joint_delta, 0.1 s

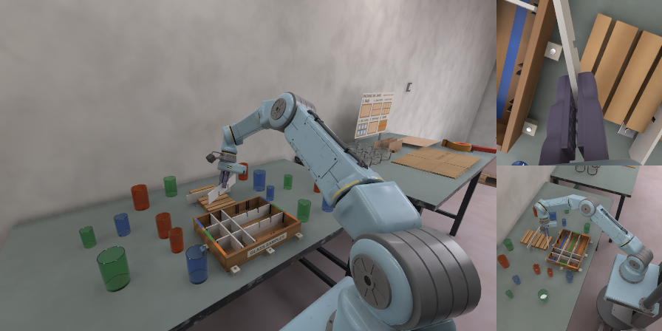R joints 22 62 25 60 -28 93 25, 675 -47 108, -23 39 -89, 85 52 1, 3. Torso joints 519. Base. Camera -4 315 476, 76 -54 -35, -58 -82 1

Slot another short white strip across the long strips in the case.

R508477505552466512423497 B500500500
